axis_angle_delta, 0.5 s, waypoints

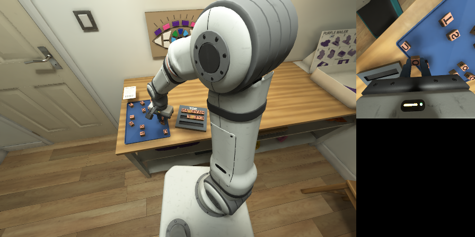R 386 248 67, 0 0 -100, 33 94 0, 23. Camera -3 153 620, 59 2 -80, 3 -100 0

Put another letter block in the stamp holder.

position: 2.6 -4.7 1.9; rotation: -0.01 0.00 -1.00 32.1; gripper: 0.0
